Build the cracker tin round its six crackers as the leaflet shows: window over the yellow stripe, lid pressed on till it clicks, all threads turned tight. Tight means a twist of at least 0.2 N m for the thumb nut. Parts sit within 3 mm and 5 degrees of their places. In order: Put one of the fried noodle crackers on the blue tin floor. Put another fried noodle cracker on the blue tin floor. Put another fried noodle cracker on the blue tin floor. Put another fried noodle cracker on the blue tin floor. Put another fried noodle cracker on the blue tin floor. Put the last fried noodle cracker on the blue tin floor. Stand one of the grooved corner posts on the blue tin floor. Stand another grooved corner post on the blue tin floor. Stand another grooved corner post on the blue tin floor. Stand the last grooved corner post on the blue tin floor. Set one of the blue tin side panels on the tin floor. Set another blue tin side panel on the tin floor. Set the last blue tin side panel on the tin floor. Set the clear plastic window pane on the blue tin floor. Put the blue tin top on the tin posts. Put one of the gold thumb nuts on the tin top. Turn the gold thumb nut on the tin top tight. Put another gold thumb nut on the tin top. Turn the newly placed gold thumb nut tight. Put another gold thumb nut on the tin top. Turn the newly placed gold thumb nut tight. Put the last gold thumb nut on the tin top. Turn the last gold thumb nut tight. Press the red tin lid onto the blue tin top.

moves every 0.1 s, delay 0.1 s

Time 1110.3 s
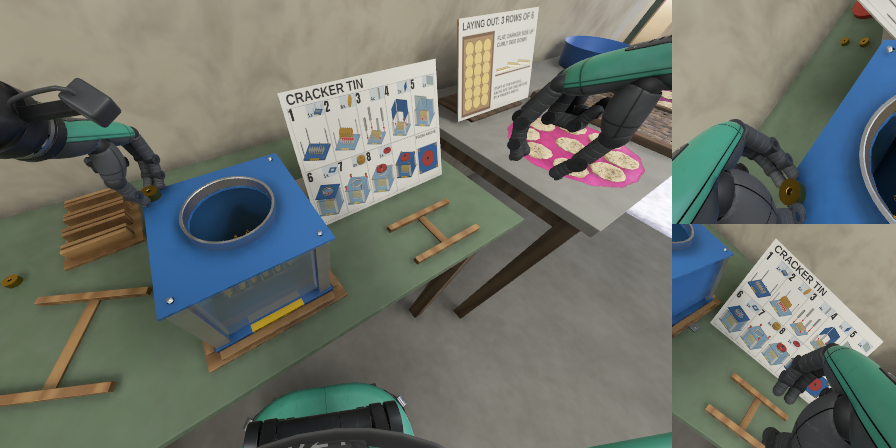C552 R564542313500600500443500582031t515524624i523570625m507570625r490540566l478539559e628520230 L430565320500600500505500400020t515474624i523439625m506439625r490460566l478461559e374519231 E493542

L500500500500524500500t503469489i498512496m499511495l501500497
L500500501500534500500t502471489i498514495m500512494r500500497l501499497
L500500501500539500500t501472490m500512495r500500497l501500497
L501500501500539499500r500500497l500500498
L502500500500537499500t496473490r500500497l500500498
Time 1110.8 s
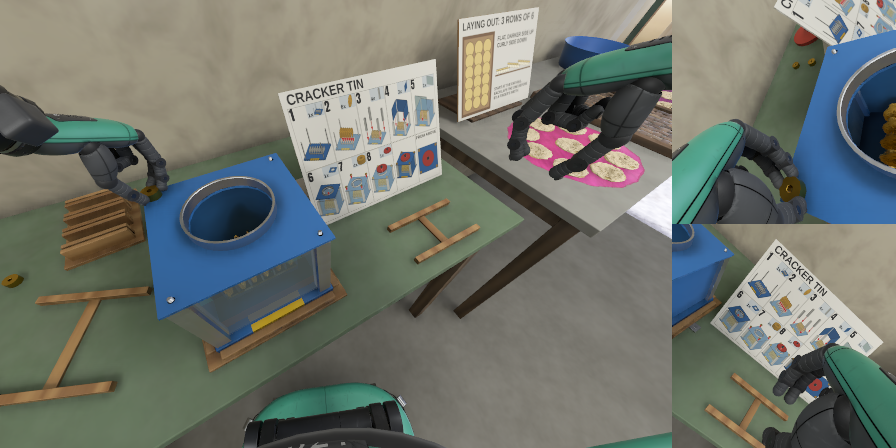C552 R564542313500600500443500582031t515524624i523570625m507570625r490540566l478539559e628520230 L429565320500600499458499409016t520471624i524439625m506441624r490460561l479460555e373522228 E493542

L502500499500533500500e503492508
L502500499500521500500t494472490m500508496r500499497l500499498
L503500499500509500500
Lt492472489l500499498
Lr499499499
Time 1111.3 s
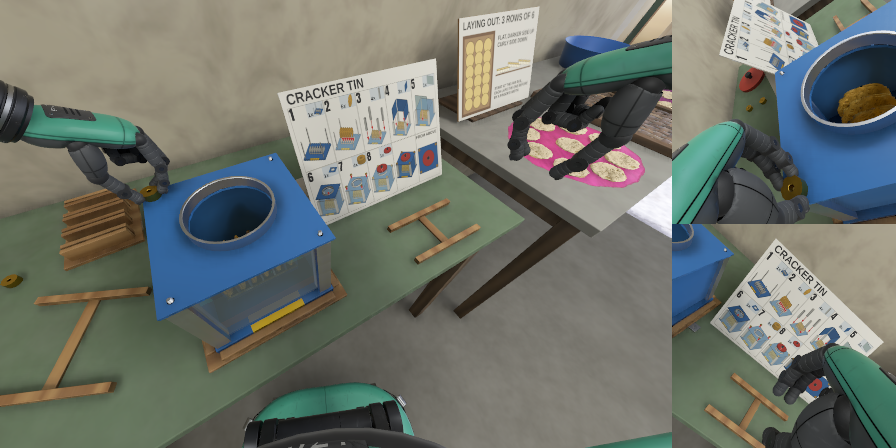C552 R564541313500600500443500582031t515524624i523570625m507570625r490540566l478539559e628520230 L429565320500600500428500430016t521471624i524438625m506442624r491459557l479459552e373520230 E493542

hold
Lt495486496i499508498m500504498
Lt501500500i500500501m500500501r501501500l500500501
Lt500501500i500499500m500499500
L502500499t500501500i500498500m500498500
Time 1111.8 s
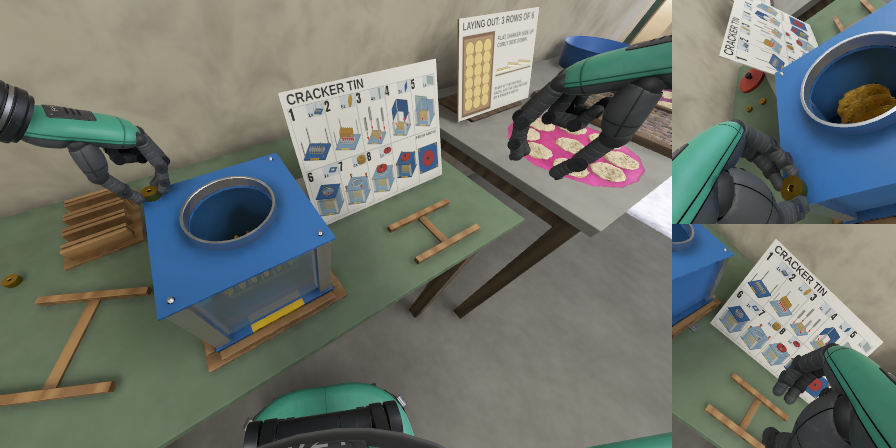C552 R564541313500600500443500582031t515524624i523570625m507570625r490540566l478539559e628520230 L430565320500600500428500430019t522473625i524438626m505442625r491460557l478459552e373520230 E493542

Lt500501499i500497499m500497499
Lt500501500i500496500m500497500
Lt497506500i500492500m500489500r500501502l500500502
Lt495505500i500494500m501490501r499499505l500500503
Lt495502500i499495500r499500505l501502505
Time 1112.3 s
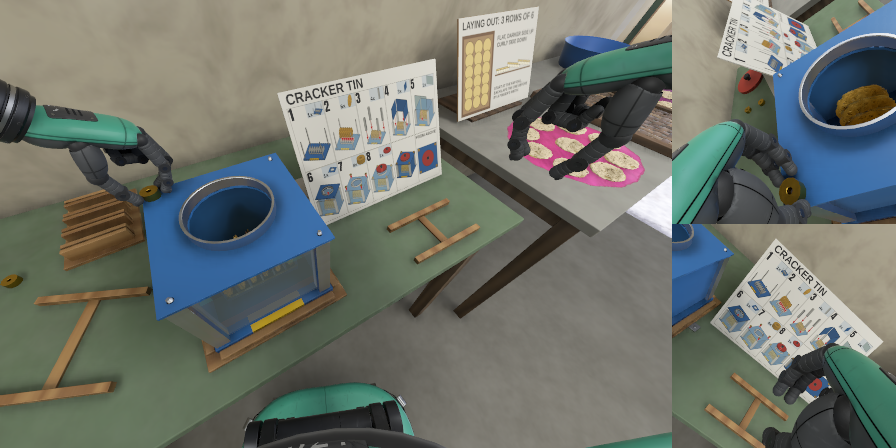C552 R564542313500600500443500582031t515524624i523570625m507570625r490540566l478539559e628520230 L430565320500600499428500431030t520477625i524432625m505434625r491460558l478459553e373520230 E493542

Lr499501504l500501503
L499492500r500500502
L498479500t499499500i500501500r500500502l500500502
L486475498500495500500i500501500r500500502l501501503
L466485494500488500500r500500502
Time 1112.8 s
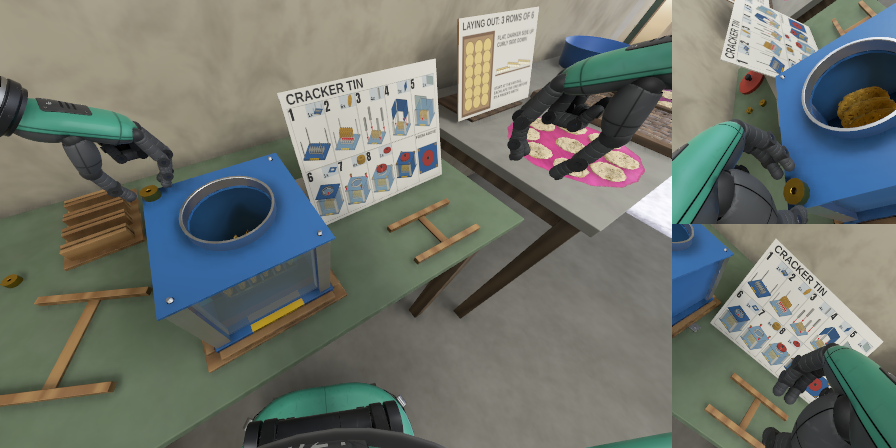C552 R564542313500600500443500582031t515524624i523570625m507570625r490540566l478539559e628520230 L428559320500600499429499429034t515478625i523429625m506429625r490460564l478461559e373520229 E493542

L446500491500482500500
L436512489500479500500r500499501
L434518489499478500500
L435520489499478500500
L435520489499478501500e504524474
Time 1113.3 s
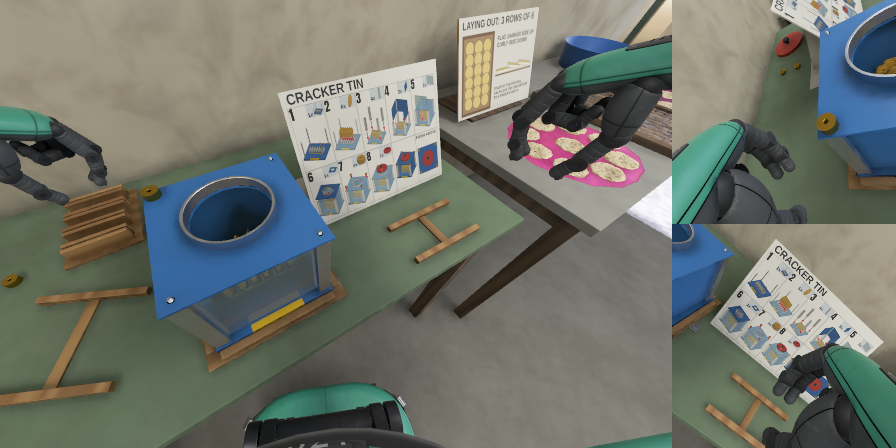C552 R564541313500600500443500582031t515524624i523570625m507570625r490540566l478539559e628520230 L402562316501600499454500411033t515478625i523430625m506429625r490460566l479461560e373533214 E493542

L434520489500478501500e505522479
L434520489500478501500e505518483
L434519489500478501500e505514485
L435520488500478501500e504510490
L435520489500478501500e503506492
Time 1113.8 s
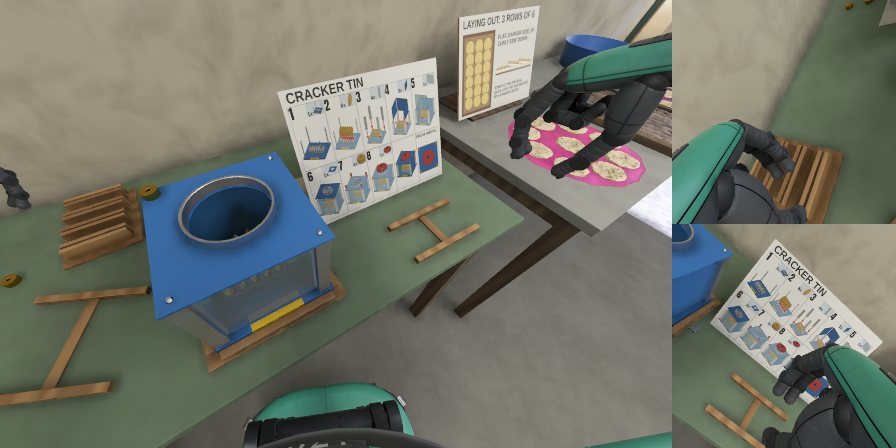C552 R564541312500600500443500582031t515524624i523570625m507570625r490540566l478539559e628520230 L366573310501600500494500400033t515478625i523430625m506429625r490460566l479461560e375542205 E493542

L437523490500478501500e502504495
L440531491500480501500
L452542493500484501500
L469552495500490501500
L485551497500495501500e498489501
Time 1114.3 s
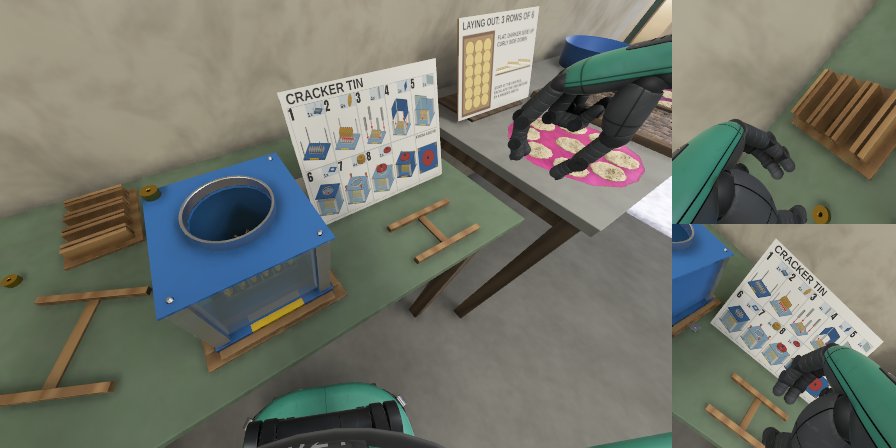C552 R564541312500600500443500582031t515524624i523570625m507570625r490540566l478539559e628520230 L341587306501600500523500403033t515478625i523430625m506429625r490460566l479461560e375542204 E493542

L495540499500498501500e497487504
L499524500e498490503
L500510501
L500503500
hold
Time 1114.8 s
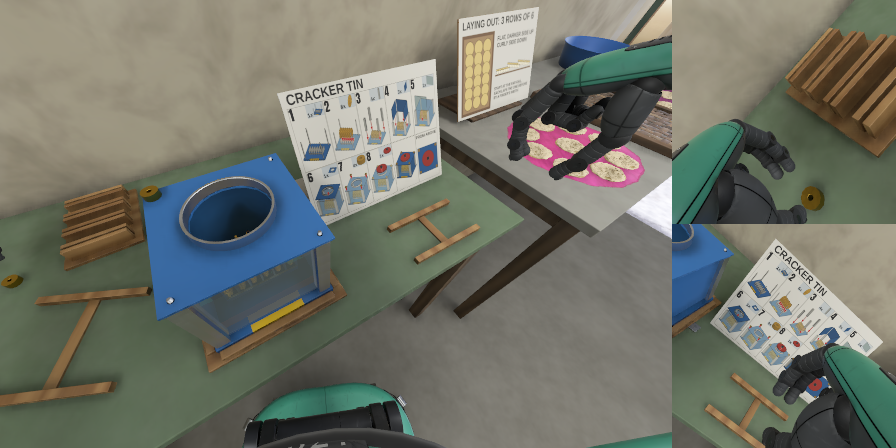C552 R564542313500600500443500582031t515524624i523570625m507570625r490540566l478539559e628520230 L338602306500600500525500403033t515478625i523430625m506429625r490460566l479461560e374538205 E493542

hold
L500507500t500501500i500498500m500499500
L500515500e498494504
L500520500e498491506
L500520500e498492506
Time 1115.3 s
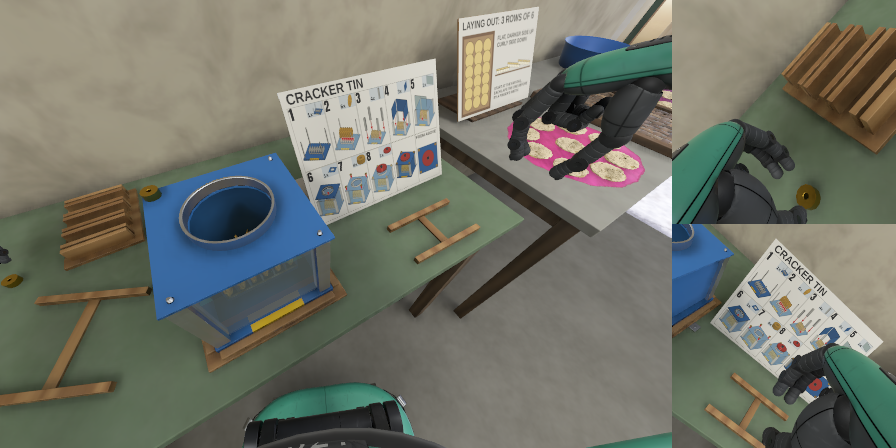C552 R564541312500600500443500582031t515524624i523570625m507570625r490540566l478539559e628520230 L339607306500600499525499403035t515478625i523428625m506428625r490460566l479461560e374536207 E493542

L500517500e498494507
L500516499
L500509500
hold
hold
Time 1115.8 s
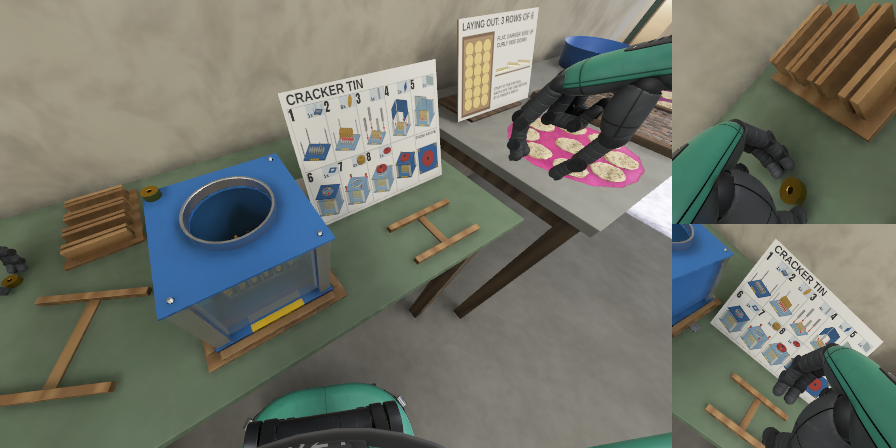C552 R564542313500600500443500582031t515524624i523570625m507570625r490540566l478539559e628520230 L339614306500600500525500403036t515478625i523428625m506428625r490460566l479461560e373535209 E493542

hold
Lt500494500i500506500m500506500
Li500511500m500510500
Li500505500m500505500
Lt500495500i500505500m500505500
Lt500498500
Lt500496499i500503499m500503499l500500499
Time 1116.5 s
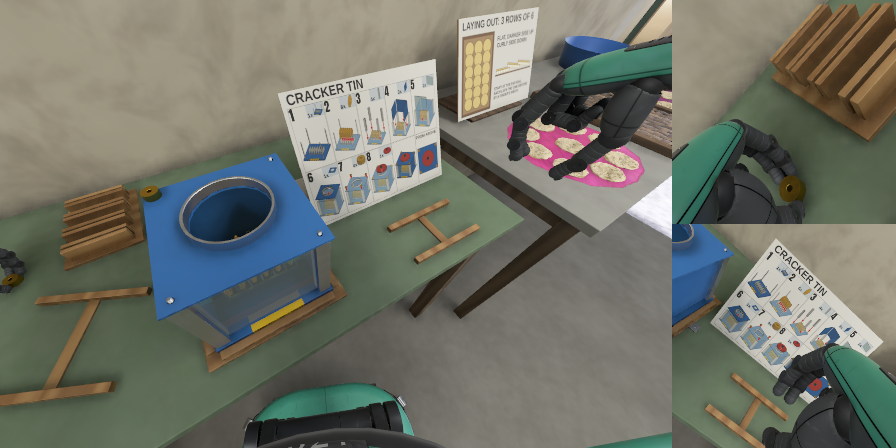C552 R564542313500600500443500582031t515524624i523570625m507570625r490540566l478539559e628520230 L339613306500600500525500403021t515472625i524436626m506436626r490460566l479461560e373535209 E493542

Lt500492497i500504498m500504498r500500497l500500498
Lt501490497i499504498l501500497
Li499505499m500504499r500500497
Lr500500497l501499497
Lr500500497
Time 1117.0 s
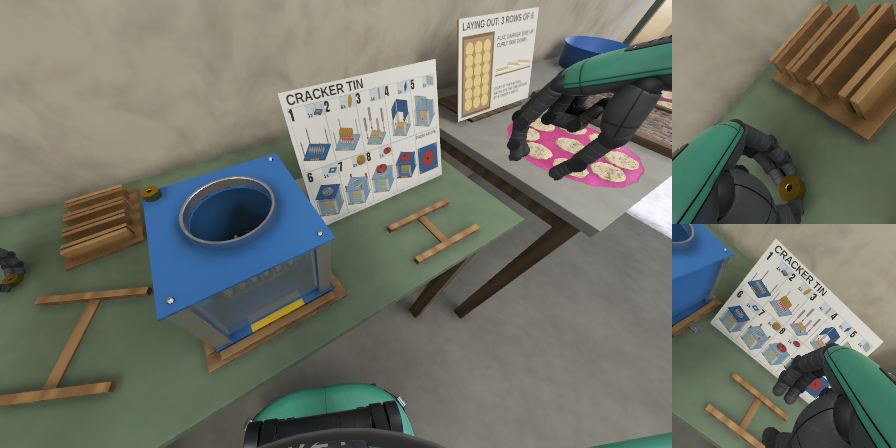C552 R564542313500600500443500582031t515524624i523570625m507570625r490540566l478539559e628520230 L339614306500600500525500403020t515471624i523437625m507437625r490460562l479461556e373535209 E493542

Lr500500497l500500498
L500497500r500500497l500500498
L501493500
L501484500r500499497l500499498
L501473500
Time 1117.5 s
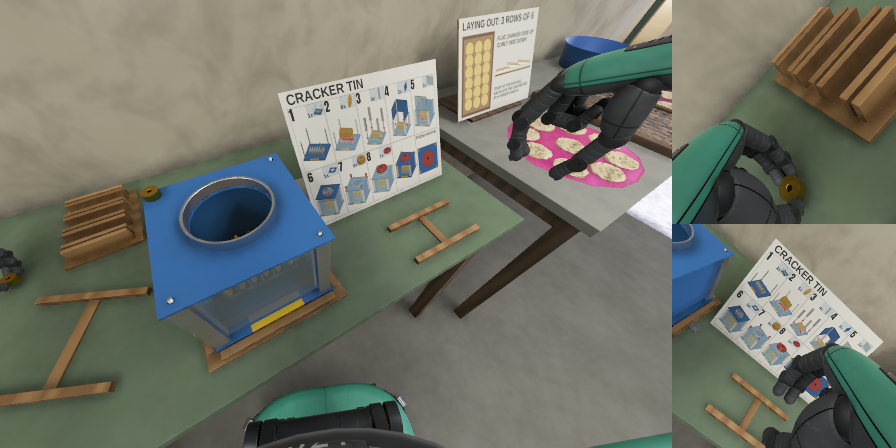C552 R564542313500600500443500582031t515524624i523570625m507570625r490540566l478539559e628520230 L339611306500600500525500403020t515471624i523437625m507437625r490460558l479460553e374535208 E493542

L500459501
L500445500m500505498r499499499l500499499
L500436500
L500431500
L501430500r500498499l500499499e500501503
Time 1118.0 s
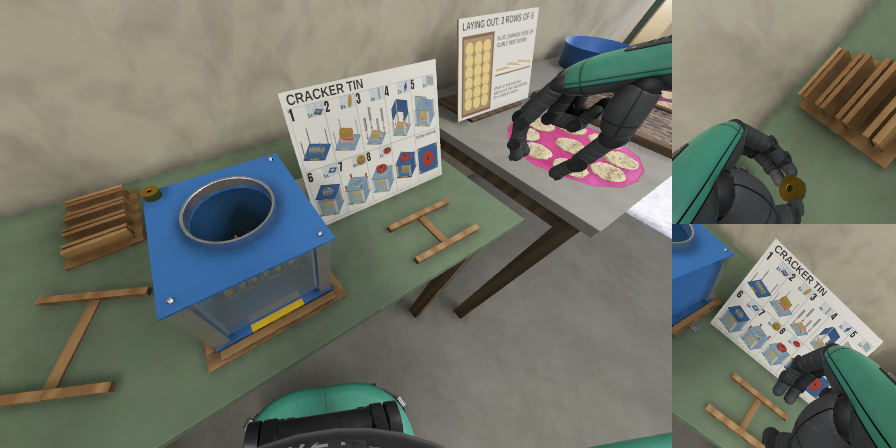C552 R564542313500600500443500582031t515524624i523570625m507570625r490540566l478539559e628520230 L339580306500600500526500403019t515472624i523437625m507437625r490458556l478459552e374535204 E493542

L501430501
L507432501499499500500
L518435500499498500500
L536447500500496500500
L553465499500494500500
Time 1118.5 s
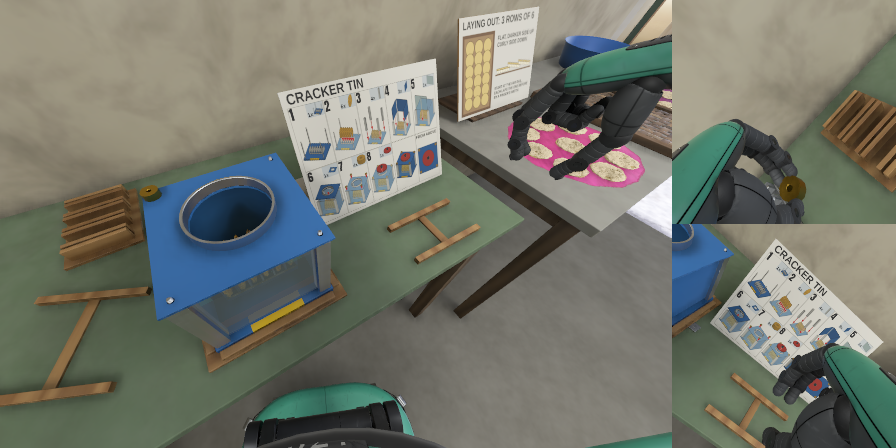C552 R564541313500600500443500582031t515524624i523570625m507570625r490540566l478539559e628520230 L348550306499600500530501405019t515472624i523437625m507437625r490457556l478458551e374533206 E493542

L564483499499493500500
L569495499499493499500e502502497
L571502500499492499500e500502501
L571504500500492499500e499499506
L571505500499492499500e497494513
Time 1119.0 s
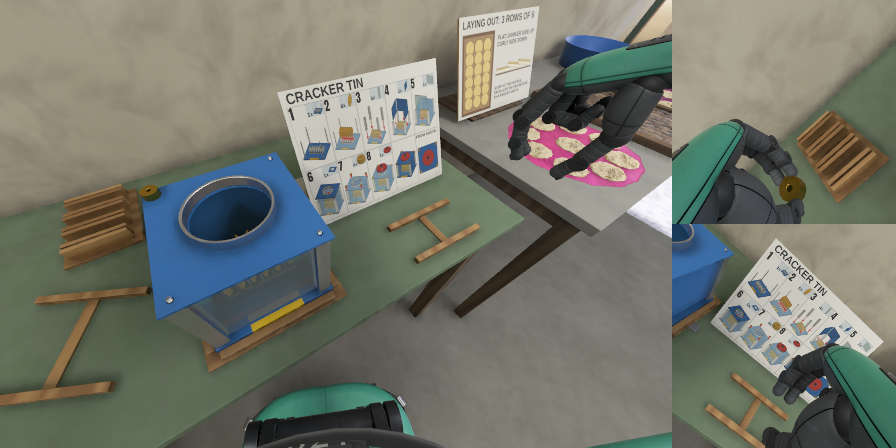C552 R564541312500600500443500582031t515524624i523570625m507570625r490540566l478539559e628520230 L379548305499600500542501409019t515472624i523437625m507437625r490457556l478458551e374533205 E493542

L572504499499492499500
L572504499499492499500
L571504499500493499500
L570504500500493499500
L571504499499492500500e503472558
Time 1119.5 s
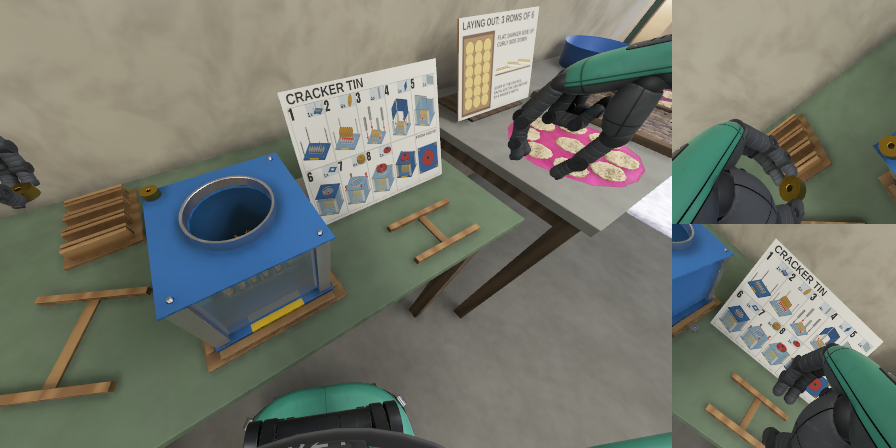C552 R564541312500600500443500582031t515524624i523570625m507570625r490540566l478539559e628520230 L414550304499600501554501416019t515472624i523437625m507437625r490457556l478458551e372526221 E493542

L571504499499492500500e511466567
L571503499499492500500
L571503499500492499500e533464574
L571503499500492499500e544455567
L571503499500493499500e557443555
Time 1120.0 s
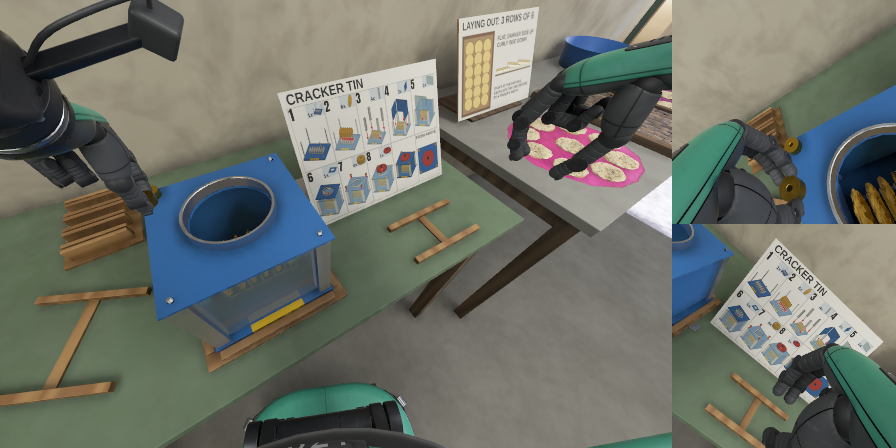C552 R564542313500600500443500582031t515524624i523570625m507570625r490540566l478539559e628520230 L453552303499600501566501425019t515472624i523437625m507437625r490457556l478458551e385507256 E493542

L571503498500493499500e568438542
L571502498500492499500e577441531
L571503498500492499500e579459528
L567504499500493499500e574478525
L561509498499494499500e569485516
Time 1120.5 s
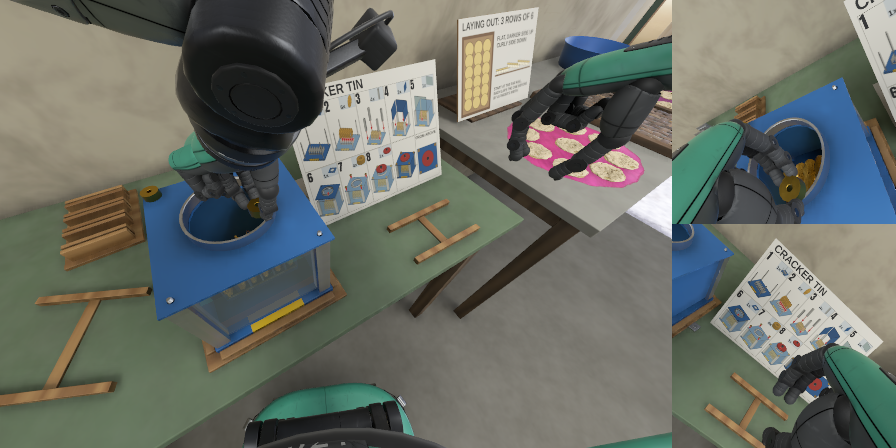C552 R564542313500600500443500582031t515524624i523570625m507570625r490540566l478539559e628520230 L486554302498600501575502434019t515472624i523437625m507437625r490457556l478458551e422483273 E493542

L545514499499495499500e553491509
L525519499
L508517499
L500510500
hold
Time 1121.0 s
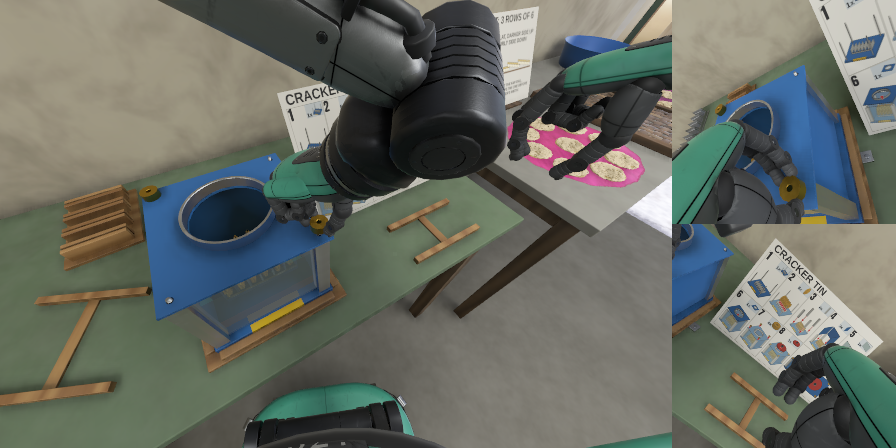C552 R564542313500600500443500582031t515524624i523570625m507570625r490540566l478539559e628520230 L496561302498600500578501437019t515472624i523437625m507438625r490457556l478458551e438482277 E493542

L500499500500500499500
hold
hold
L500500500
L500501499
L500502499500500501500
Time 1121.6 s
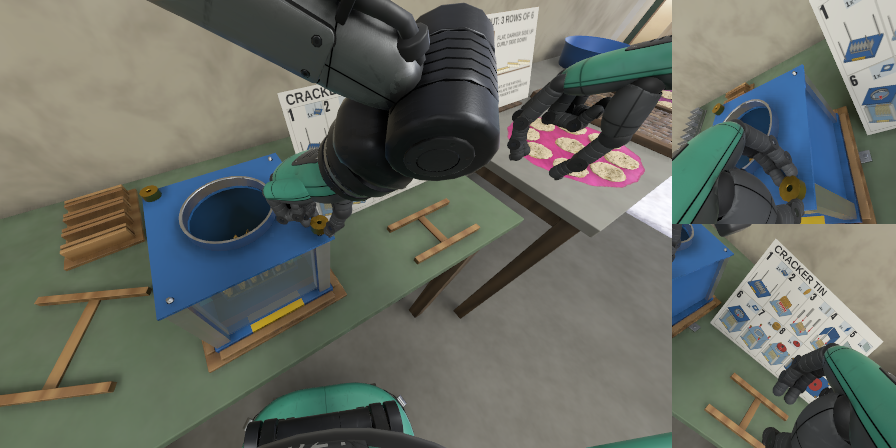C552 R564542313500600500443500582031t515524624i523570625m507570625r490540566l478539559e628520230 L496561302499600500578501437019t515472624i523437625m507438625r490457556l478458551e437482277 E493542

L500502499
L500503500
L500503500
L500504500
L500504500500502500500
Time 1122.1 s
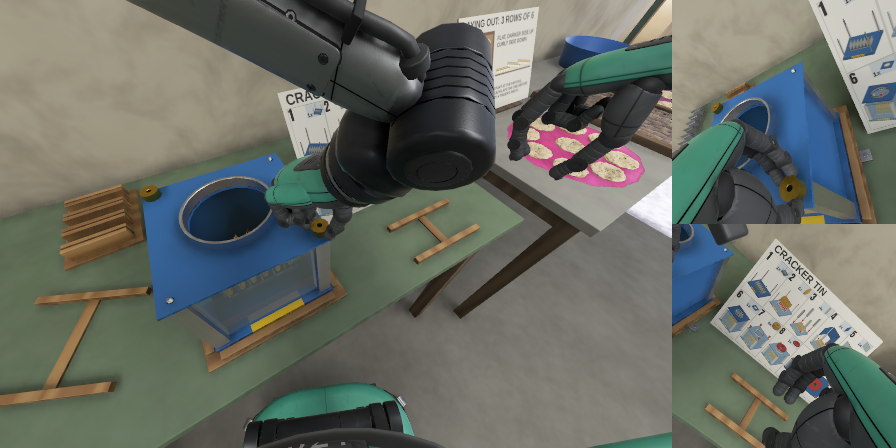C552 R564542313500600500443500582031t515524624i523570625m507570625r490540566l478539559e628520230 L496563302498600500578502437019t515472624i523437625m507437625r490457556l478458551e438483277 E493542

L500502500500512500500
L500501500500523500500
L500500500500534500500e473499493
L500500500500539500500
L500498500501528500500
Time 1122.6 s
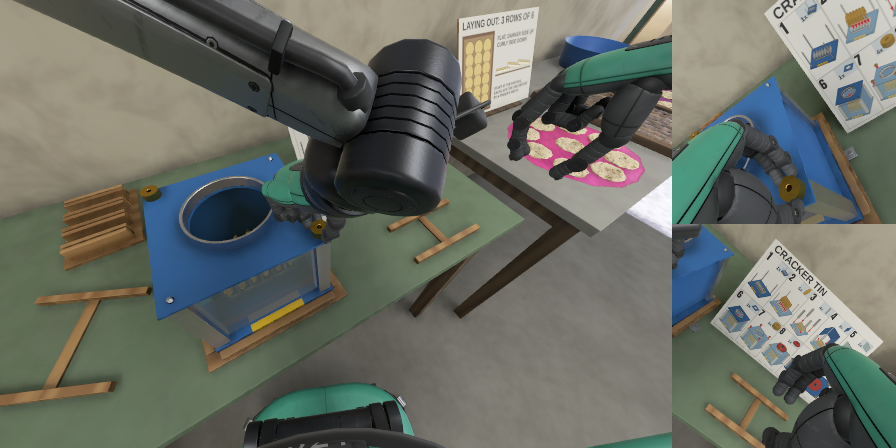C552 R564541312500600500443500582031t515524624i523570625m507570625r490540566l478539559e628520230 L496564302498600501545501411019t516472624i523437625m507438625r490457556l478458551e429483275 E493542

L500497500
L501497500t500493499m499503499
Lt500492498m499504498
Li500506498
hold
hold
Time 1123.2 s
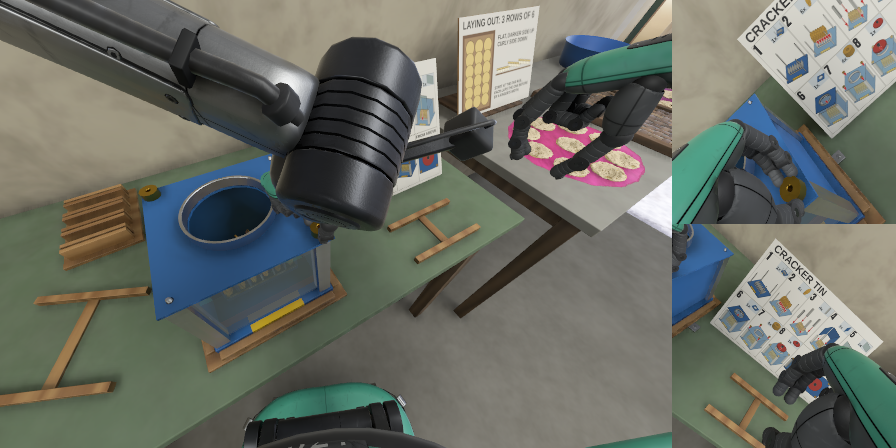C552 R564541312500600500443500582031t515524624i523570625m507570625r490540566l478539559e628520230 L496563301499600501536502407020t515472624i524437625m506438625r490457556l478458551e426483274 E493542

L501499500t500496499i499502499m500502499
L501500500499500499500t500499500i499500500m500499500
L500501500t500501500i500499500
L500501501t500501500i500498500m500498500
L500502501t500502500i500497500m500498500
Lt501503500i500497500m500497500
L500501500t501505500i500495500m500494500r500502504l501502502
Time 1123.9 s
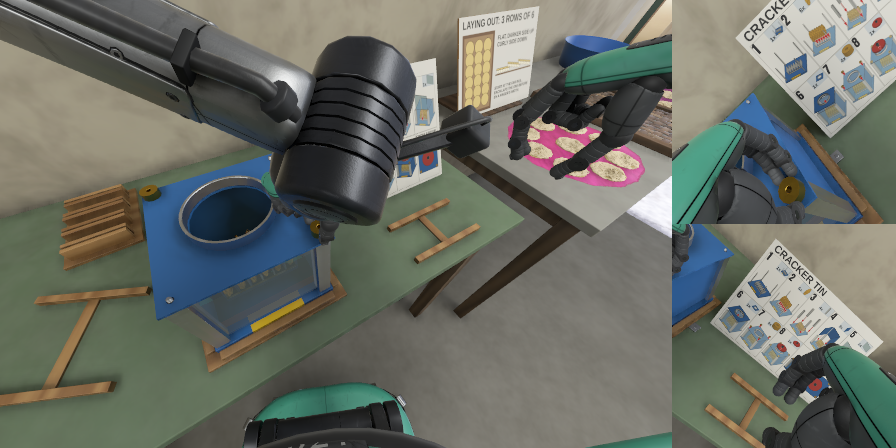C552 R564541312500600500443500582031t515524624i523570625m507570625r490540566l478539559e628520230 L496564302499600500536501407026t515475624i524434625m506435625r490457556l478458551e425484275 E493542

Lt500503500r500501503l500501503
Lt499501500r500502507l501502506
Lt499499500r500500504l500501504
Lr500500504
Lt500499500l501502498
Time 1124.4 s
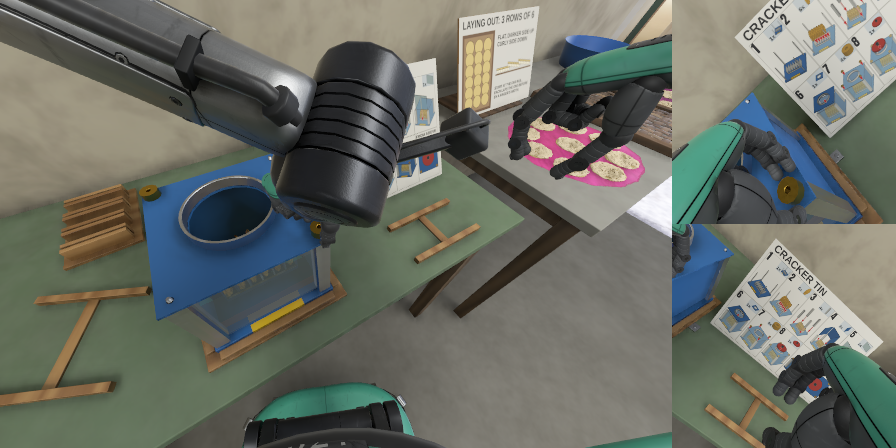C552 R564541312500600500443500582031t515524624i523570625m507570625r490540566l478539559e628520230 L496564302499600500536501407032t515477624i524430625m506430625r490459563l478460557e425484275 E493542

Ll501502498
hold
hold
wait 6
L498500504
L495500507
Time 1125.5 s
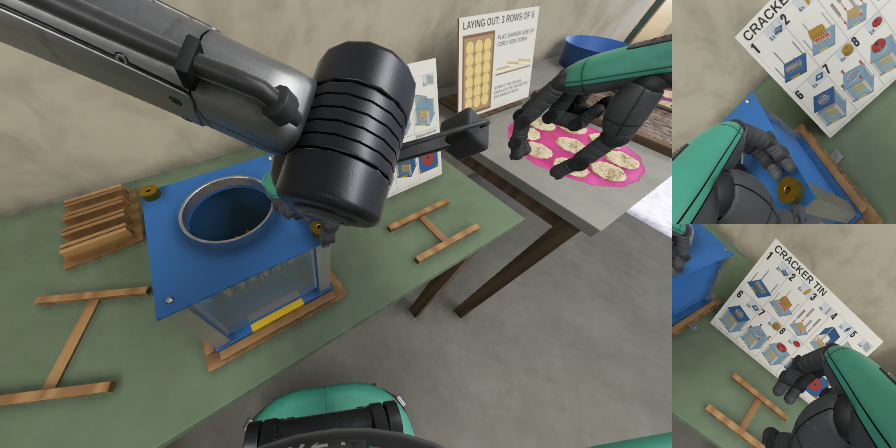C552 R564541312500600500443500582031t515524624i523570625m507570625r490540566l478539559e628520230 L496564302499600500536501407032t515477624i524430625m506430625r490458564l479462555e425484275 E493542

L491500506
L487500503
L486500505
L487500509e489500495
L492500513500500500500e493500497
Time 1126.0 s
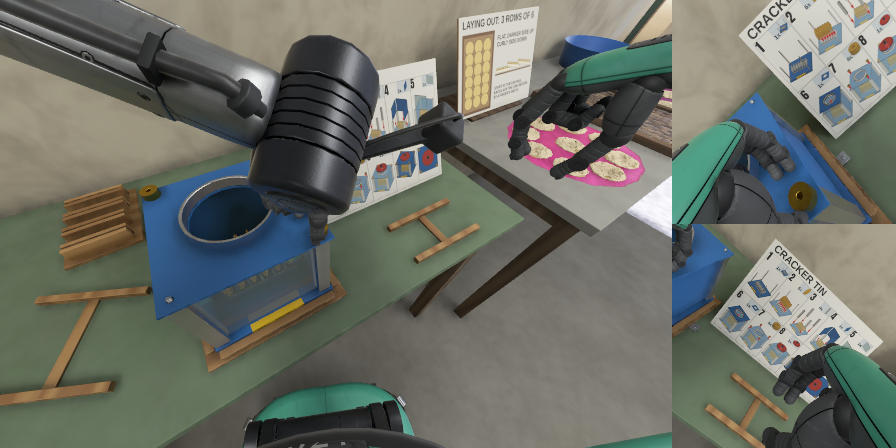C552 R564541312499600500443500582031t515524624i523570625m507570625r490540566l478539559e628520230 L491564305500600500536500407037t514482625i524430625m506430625r490458564l479462555e420485274 E493542

L498499515
L505500514
L510499512
L514500507
L517500501
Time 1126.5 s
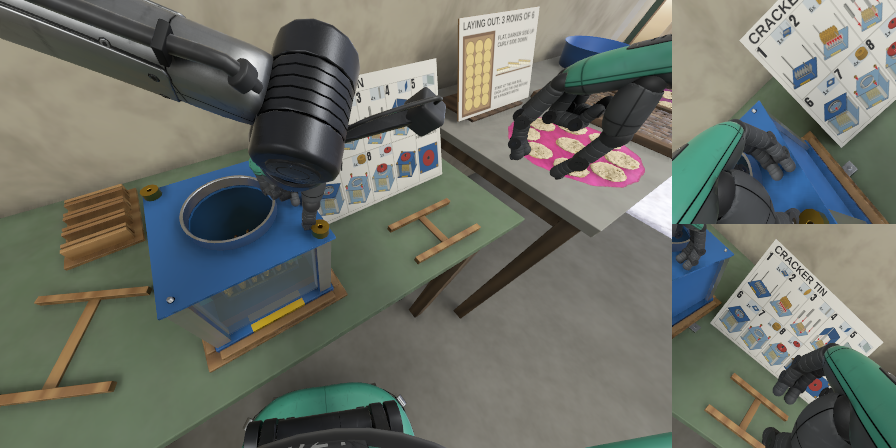C552 R564541312500600500443500582031t515524624i523570625m507570625r490540566l478539559e628520230 L492564311500600500536500407030t510475624i524430625m506430625r490458564l479462555e422486275 E493542

L516501495
L513501490
L508501486
L502501483
L495501484
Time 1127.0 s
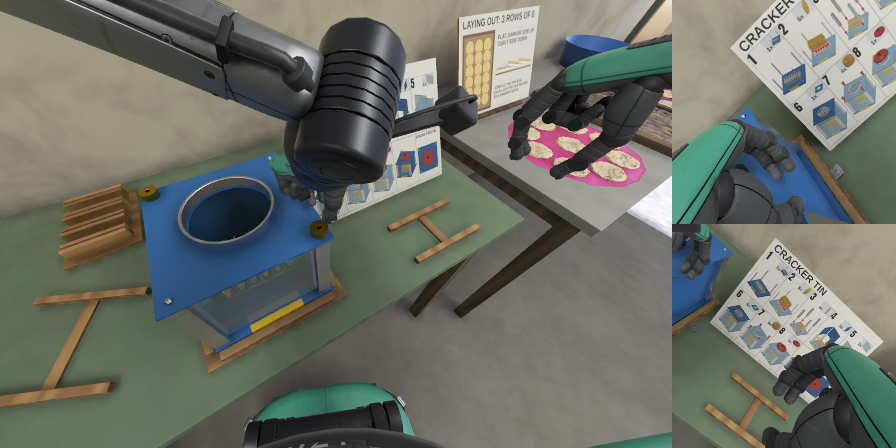C552 R564541312499600500443500582031t515524624i523570625m507570625r490540566l478539559e628520230 L497564307500600501536501407026t519470624i524430625m506430625r490458564l479462555e426485276 E493542

L490501486
L485501491e489497493
L483501496
L483501502
L485501508
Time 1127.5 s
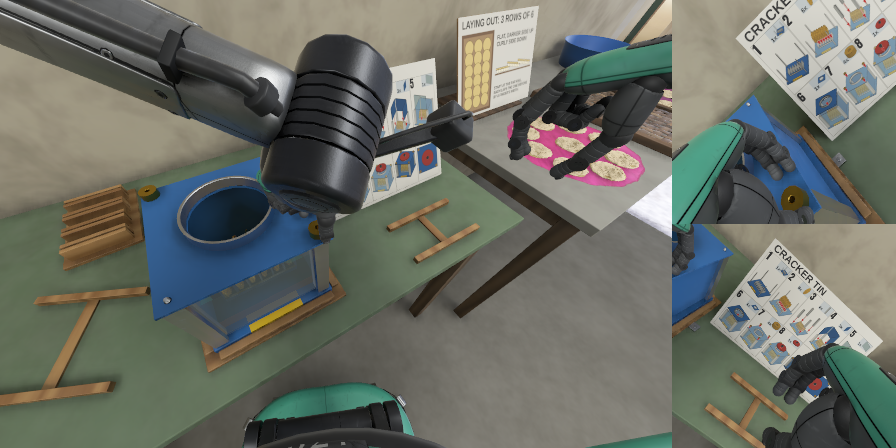C552 R564541313499600500443500582031t515524624i523570625m507570625r490540566l478539559e628520230 L493564304500600500536500407039t519484625i524430625m506430625r490458564l479462555e421485274 E493542

L491500513
L497500516
L505500514
L510500511
L515500506
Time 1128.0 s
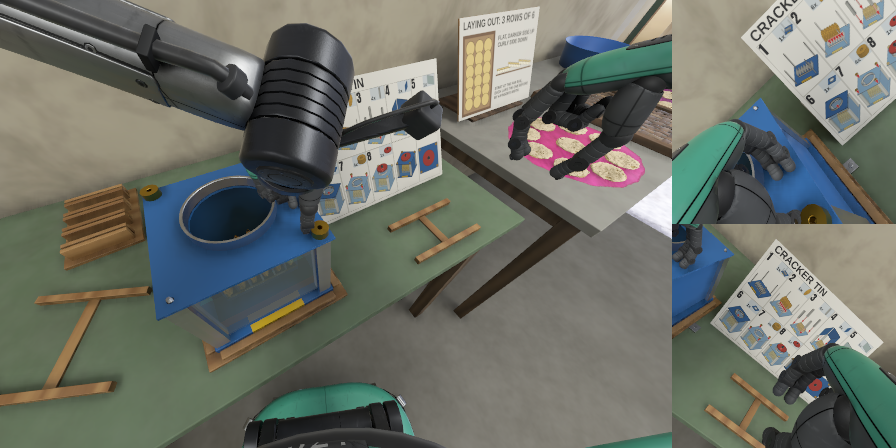C552 R564541312500600500443500582031t515524624i523570625m507570625r490540566l478539559e628520230 L491564310499600500536500407031t510476624i524430625m506430625r490458564l479462555e421486275 E493542

L517500502
L516500496
L513501490
L507501486
L502501484e503494497
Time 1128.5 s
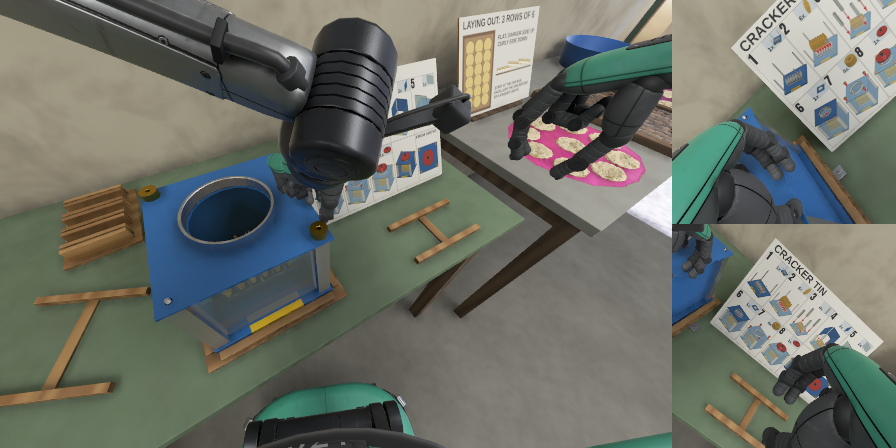C552 R564541312500600500443500582031t515524624i523570625m507570625r490540566l478539559e628520230 L497564309500600500536500407026t517471624i524430625m506430625r490458564l479462555e426486277 E493542

L495501484
L490501486
L486501491
L483501496
L482501503
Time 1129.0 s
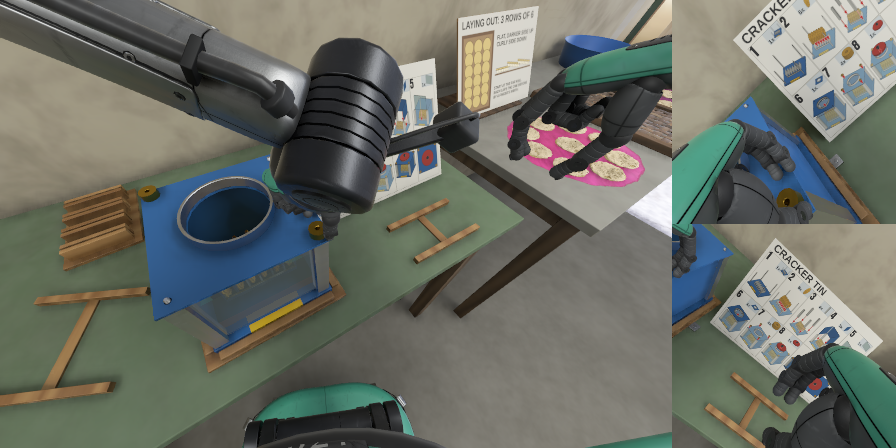C552 R564542313499600500443500582031t515524624i523570625m507570625r490540566l478539559e628520230 L493564304500600500536500407038t520482625i524430625m506430625r490458564l479462555e422485275 E493542

L485500508
L491500513
L498500515
L505500515
L510500512
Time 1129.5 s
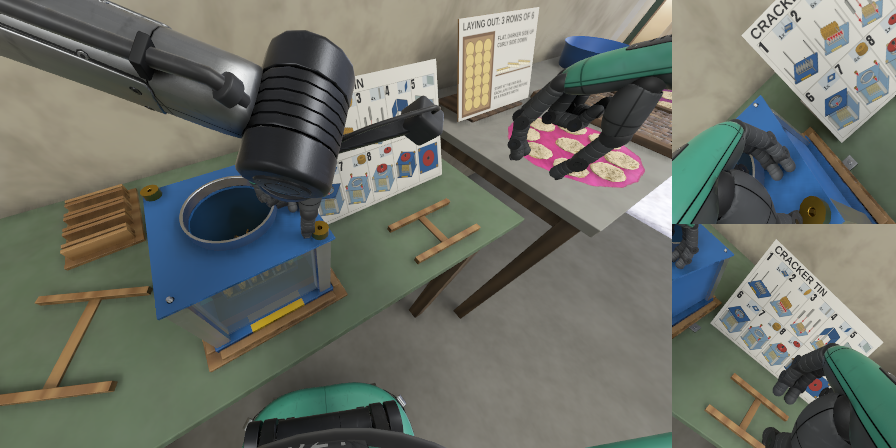C552 R564541313500600500443500582031t515524624i523570625m507570625r490540566l478539559e628520230 L490564309500600500536500407035t510480624i524430625m506430625r490458564l479462555e420486274 E493542

L514500507
L516500501
L516500495
L513501490e513496502
L508501486e509494499
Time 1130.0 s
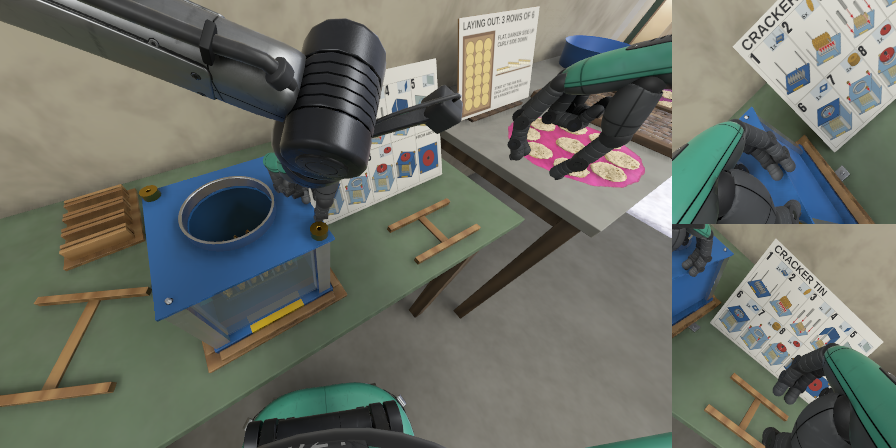C552 R564542312500600500443500582031t515524624i523570625m507570625r490540566l478539559e628520230 L496564310500600500536500407026t514471623i524430625m506430625r490458564l479462555e425486276 E493542

L502501484
L496501484
L490501486
L485501491
L483501496
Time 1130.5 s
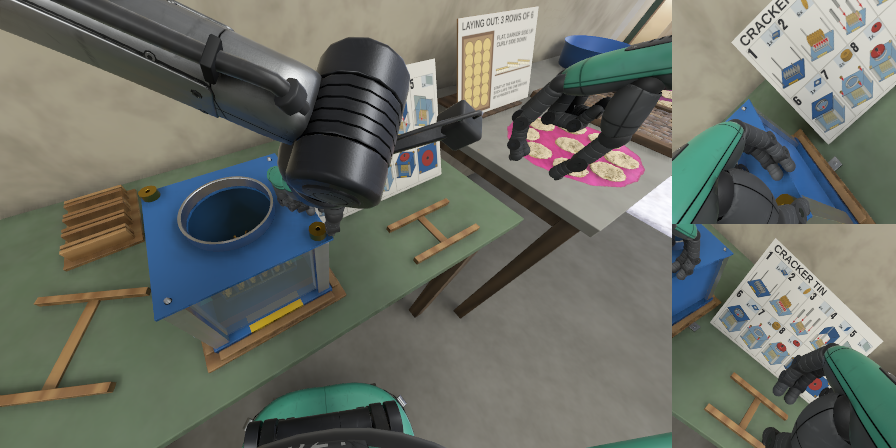C552 R564542313499600500443500582031t515524624i523570625m507570625r490540566l478539559e627520230 L496564305500600501536500407032t522477625i524430625m506430625r490458564l479462555e424485275 E493542

L483501502
L485500508
L491500513
L497500516
L504500515
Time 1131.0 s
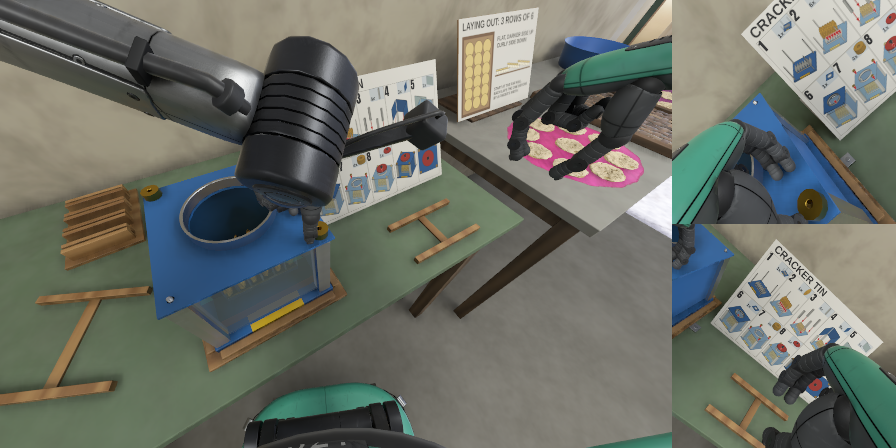C552 R564541313500600500443500582031t515524624i523570625m507570625r490540566l478539559e628520230 L490565308500600500536500407038t511483625i524430625m506430625r490458564l479462555e419486274 E493542

L510500512
L514500507
L517500502
L516500495
L513501490e513495501
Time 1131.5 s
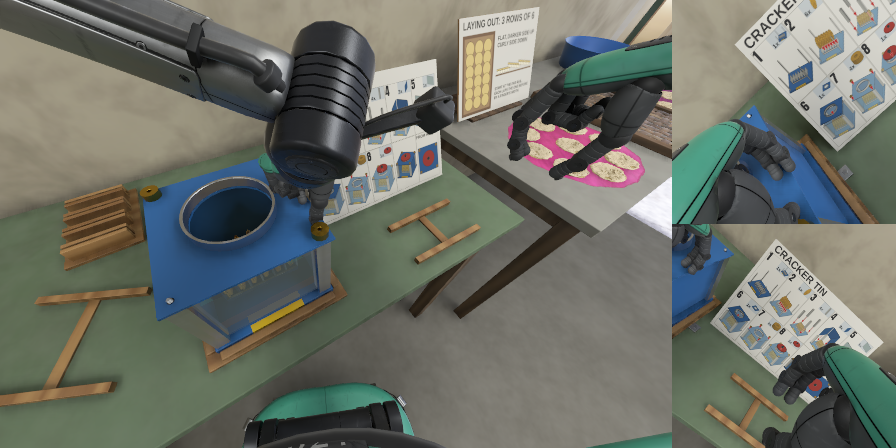C552 R564542313500600500443500582031t515524624i523570625m507570625r490540566l478539559e628520230 L495564311500600500536500407027t512471623i524430625m506430625r490458564l479462555e424487277 E493542

L507501486
L502501484
L496500484
L492501485
L493501487
